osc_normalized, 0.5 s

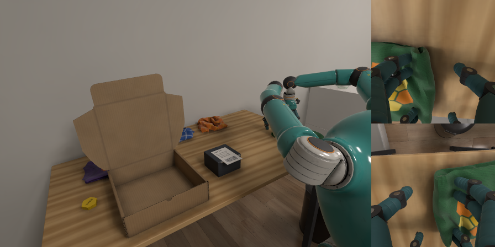R 544 -298 835, -4 1 -100, -100 2 4, 62, tips 0 -40 146, 12 39 147, -12 39 147. L 542 -181 832, -4 0 -100, 100 -4 -4, 62, tips 0 40 145, 12 -39 147, -12 -39 147. Base. Camera -165 726 1362, 82 -42 -39, -49 -87 -9

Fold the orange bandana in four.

[0.059, -0.004, 0.001, 0.001, -0.067, 0.000, 0.01, 0.000, 0.000, 0.000, 0.000, 0.000, 0.000, 0.000, 0.000, 0.000, 0.060, -0.001, -0.001, -0.003, -0.070, -0.001, 0.01, 0.000, 0.000, 0.000, 0.000, 0.000, 0.000, 0.000, 0.000, 0.000, 0.000, 0.000, 0.000]
